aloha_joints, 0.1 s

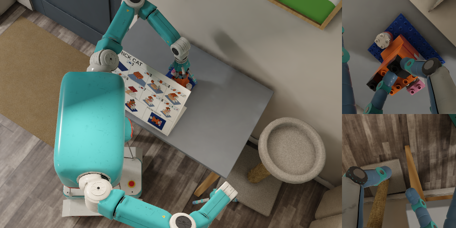R joints 91 47 -105 77 105 -62 -51, 547 -253 87, 0 -1 -100, -5 100 -1, 29, tips 0 -21 123, 96 0 109, 0 21 123, -96 0 108. L joints 60 89 -67 120 -92 63 -83, 414 366 144, 16 -13 -98, -62 -79 0, 10, tips 0 11 123, 85 0 118, 0 -12 123, -76 0 122. Torso joints 391. Base. Camera 155 -514 1732, 11 38 -92, 99 -3 11
[1.046, 1.553, -1.175, 2.086, -1.605, 1.099, -1.441, 0.08, 0.000, 0.011, 0.123, 0.085, 0.000, 0.118, 0.000, -0.012, 0.123, -0.076, 0.000, 0.122, 1.581, 0.826, -1.830, 1.336, 1.832, -1.087, -0.882, 0.23, 0.000, -0.021, 0.123, 0.096, 0.000, 0.109, 0.000, 0.021, 0.123, -0.096, 0.000, 0.108, 0.391, 0.000, 0.000, 0.000]

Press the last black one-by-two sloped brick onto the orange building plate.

[1.039, 1.551, -1.178, 2.085, -1.612, 1.092, -1.442, 0.00, 0.000, -0.002, 0.116, 0.085, 0.000, 0.118, 0.000, 0.006, 0.113, -0.076, 0.000, 0.121, 1.581, 0.826, -1.830, 1.336, 1.832, -1.087, -0.882, 0.24, 0.000, -0.021, 0.123, 0.096, 0.000, 0.109, 0.000, 0.022, 0.123, -0.096, 0.000, 0.108, 0.391, 0.000, 0.000, 0.000]
